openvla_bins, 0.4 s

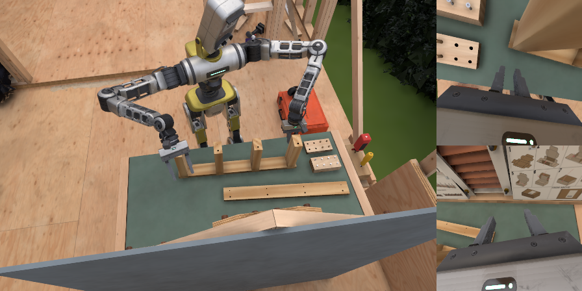R -137 109 1083, 33 93 14, -92 35 -18, 62. L 373 -25 1427, 6 73 68, -99 11 -4, 20. Base. Camera 1317, -4 -52 -85

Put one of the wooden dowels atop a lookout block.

128 128 128 128 128 128 143 203 121 137 160 124 128 46 128 128 128
